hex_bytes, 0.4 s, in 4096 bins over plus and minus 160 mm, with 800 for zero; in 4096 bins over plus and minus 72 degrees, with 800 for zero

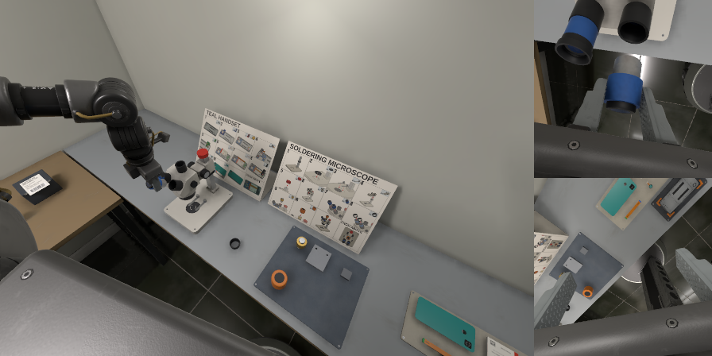R 502 257 99, 0 100 0, 34 0 -94, 110. L -352 519 446, -15 98 11, 73 19 -66, 35. Base. Head 20 48. Camera 1627, 0 74 67, 100 0 0

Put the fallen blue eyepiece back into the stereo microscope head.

8008008008008008000008817EE8A87E67B6838C4B800800800800800
